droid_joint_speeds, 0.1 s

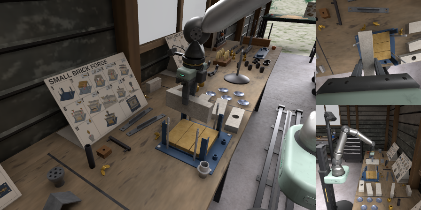R joints -26 15 -7 111 2 53 25, 467 151 221, 3 0 -100, -12 -99 0, 32. Torso joints 516. Base. Camera 242 708 556, 45 -72 -52, -85 -53 0

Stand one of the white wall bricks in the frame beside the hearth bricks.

[-0.07, 0.14, 0.08, 0.14, -0.02, -0.27, -0.06, 1.00, 0.000, 0.000, 0.000, 0.00]
